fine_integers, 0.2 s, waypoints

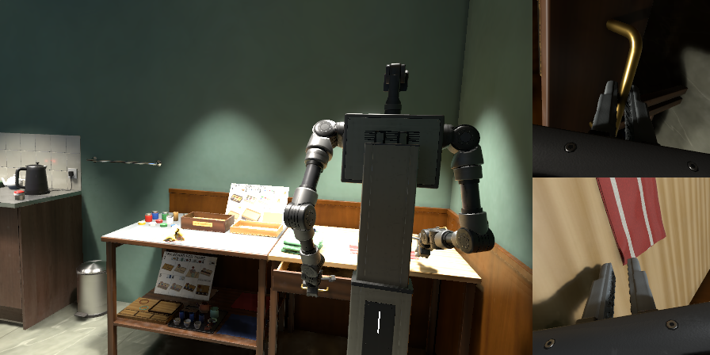R 468 -181 852, 76 16 -63, 64 2 77, 15. L 151 286 710, 77 5 -64, -64 -4 -77, 10. Base. Camera -1503 40 1423, 95 29 -12, 29 -96 3
46785,-18086,85219,16487,18268,9481,1514,15136,28624,71027,-17465,16343,-7710,979,0,0,0

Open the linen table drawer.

46768,-18080,85241,16485,18265,9485,1514,14234,28590,71121,-17408,16409,-7635,605,-6,1,-2
